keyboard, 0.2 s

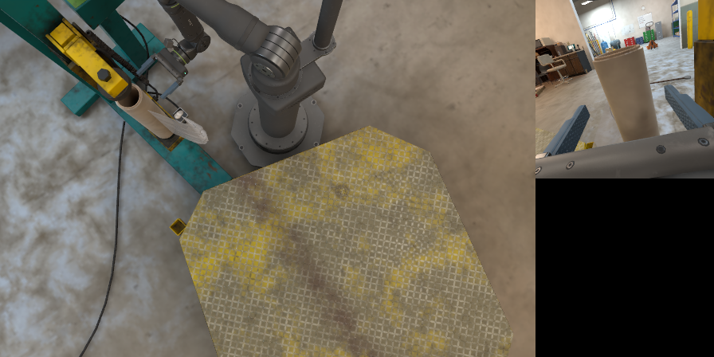R -420 1489 483, -70 0 -71, -71 1 70, 110. Camera 2232, -1 99 10, 100 1 0

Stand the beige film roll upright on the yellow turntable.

> a15 s15
